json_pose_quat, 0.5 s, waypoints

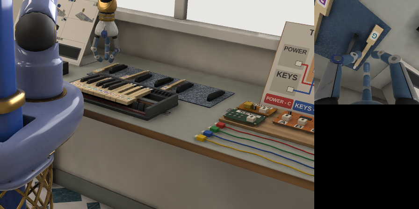R 653 63 50, -1 0 -100, 19 98 0, 28, tips 0 -22 146, 18 11 146, -20 12 147. Base. Camera -1140 -750 611, 89 29 -35, 33 -94 5
{"arm": {"position": [0.653, 0.063, 0.050], "rotation": [0.003, -0.096, -0.995, -0.002], "gripper": 0.028, "thumb": [0.000, -0.022, 0.146], "index": [0.018, 0.011, 0.146], "middle": [-0.020, 0.012, 0.147]}, "base": [0.000, 0.000, 0.000]}

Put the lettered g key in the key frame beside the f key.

{"arm": {"position": [0.658, 0.060, 0.032], "rotation": [-0.002, -0.100, -0.995, -0.004], "index": [0.019, 0.011, 0.146]}}
